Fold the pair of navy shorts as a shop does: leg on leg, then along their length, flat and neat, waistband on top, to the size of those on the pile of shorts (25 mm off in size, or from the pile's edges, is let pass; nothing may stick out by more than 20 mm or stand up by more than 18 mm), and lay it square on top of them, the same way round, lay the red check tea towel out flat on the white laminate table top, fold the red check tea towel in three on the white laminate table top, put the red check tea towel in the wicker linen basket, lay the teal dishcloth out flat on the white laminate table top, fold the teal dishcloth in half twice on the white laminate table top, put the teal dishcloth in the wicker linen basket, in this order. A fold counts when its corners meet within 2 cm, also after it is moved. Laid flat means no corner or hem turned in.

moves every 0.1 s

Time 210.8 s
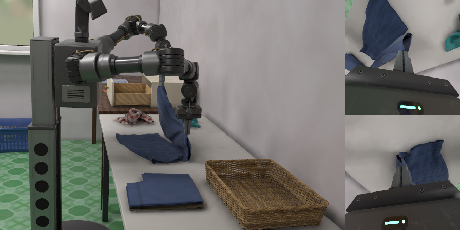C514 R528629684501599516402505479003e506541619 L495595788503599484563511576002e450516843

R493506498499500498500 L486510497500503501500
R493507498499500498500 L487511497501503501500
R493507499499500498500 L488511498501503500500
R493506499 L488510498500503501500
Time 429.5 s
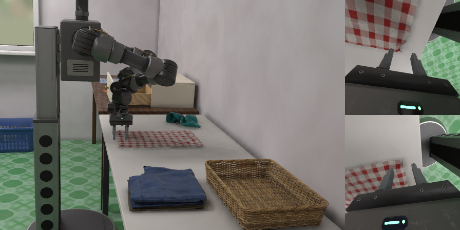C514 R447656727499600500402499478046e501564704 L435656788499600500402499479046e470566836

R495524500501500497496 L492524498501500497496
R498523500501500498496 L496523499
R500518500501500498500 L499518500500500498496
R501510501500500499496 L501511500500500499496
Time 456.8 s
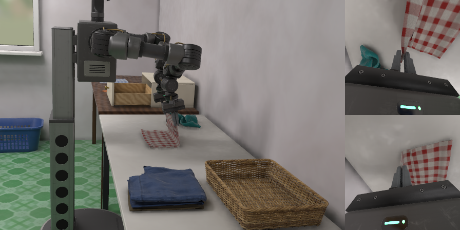C514 R518637743523597505405524479003e527543692 L504637803523597506405524479010e490539852

R486509496501500497500e499500510 L486508497500500497500
R486511497501500497500e498498515 L486511497501500497500
R486512496500500497500 L486512497501500497500
R486513496500500497500 L486513497
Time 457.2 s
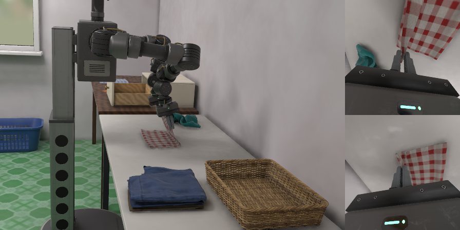C514 R512641742527596506406528480003e526544697 L499641802527596506406528479010e490544850

R486514496501500497500 L486514497501500498500
R487513497 L486514497501500497500
R487512497501500497500 L487512497501500497500
R487511496 L487511497501500497500
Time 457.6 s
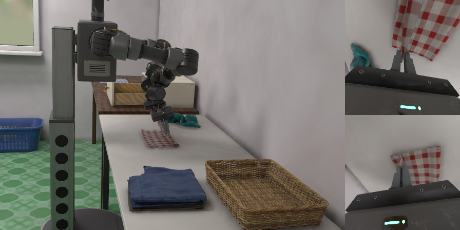C514 R507647741531595507407531480003e524550701 L493647801531595507407531480010e491551846

R487511496500499497500 L487511497500500497500
R488511497500500497500 L488511498500500498500
R489511497 L489511498501500498500
R490511498501500498500e494511511 L489511498501500498500
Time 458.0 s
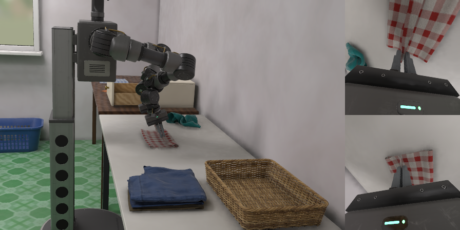C514 R501651739535594508409535480003e522556706 L488651800534594507408535480010e491557841

R490510497e494505515 L490510497501500498500
R490509497500500498500e492504520 L490509498500500498500
R490509498500500498500e492505520 L490509498500500498500e501510485
R490508498500500498500 L490508498500500498500e502508482
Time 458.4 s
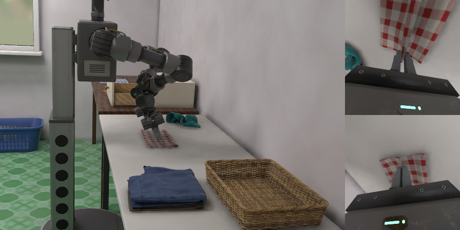C514 R497656738537593508410538480003e519559713 L484656799537593508410538480010e491562836

R491507497 L491507498e503504481
R491506497500500499500 L491506498501500499500e504504481
R492506498501500499500 L492506498e502505481
R492506498 L492506499e500506486
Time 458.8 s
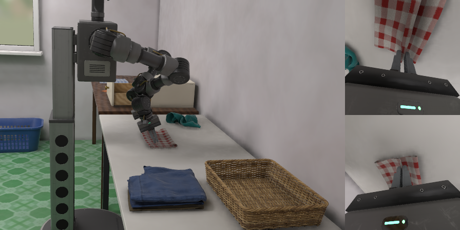C514 R493659737539592509410540480003e516563717 L480659798539592508410540481010e492565828

R494505498500500499500 L493505499
R496502499 L496502499500500499500
hold
R500500500 L500500500
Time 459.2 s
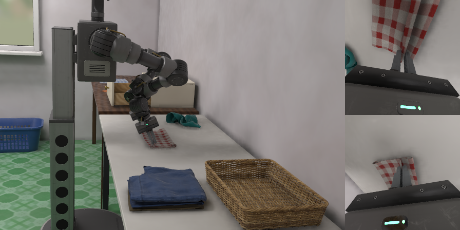C514 R491660737540591509411541480003e514565719 L478660798540591509411541481010e492566825

hold
hold
R498500499500500502510 L498500500500500502505
R496500498499500504515 L497499500499500505508
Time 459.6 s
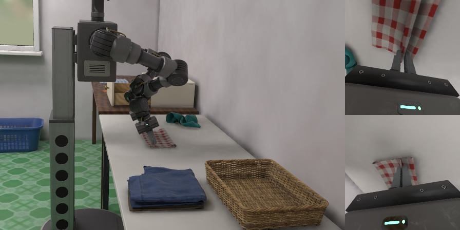C514 R491661737539592509410540480005e515565718 L477661798539592509410540481010e492566825

R495499498498500507500 L497498500498499508500
R494499499497500510505 L496498500498500510511
R493499499497500513500 L495499498497500512500e492495534
R493500498497500513500 L494500497496500513500e487501536
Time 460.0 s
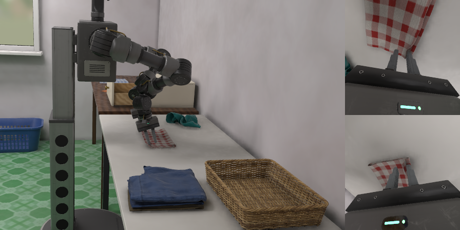C514 R488660736526597505406526479023e519562710 L476660798526596506406526479023e490563837

R492501498498500513500 L492501498496500513500e488501529
R491501499498500512500 L491502498497500512500
R490501498498500511500 L490502497497500510500
R489501497498500510500 L490501498498500509500
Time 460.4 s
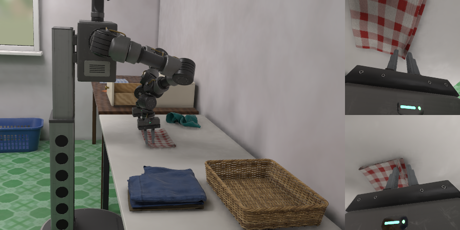C514 R485661735511599503403511478023e521561701 L473661797510599503403511479023e487563846

R489501497498500508500 L489501497498500508500
R489500498498500505503 L489500497499500506503
R488499497 L488499498499500503500
R488498497500500501506 L488498498499500501506
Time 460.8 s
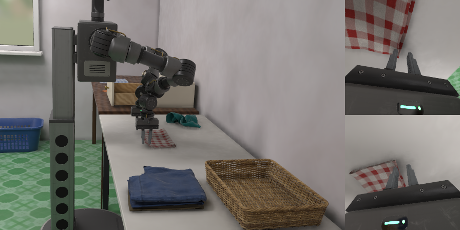C514 R480661734500600500402500478025e521562700 L467661795500600500402500478026e486564847

R490494497 L489494498500500500500
R491488498500500500506e501492508 L491489498501500500506
R494483499e502485511 L494483498
R496479499500500500505 L496479499500500500505
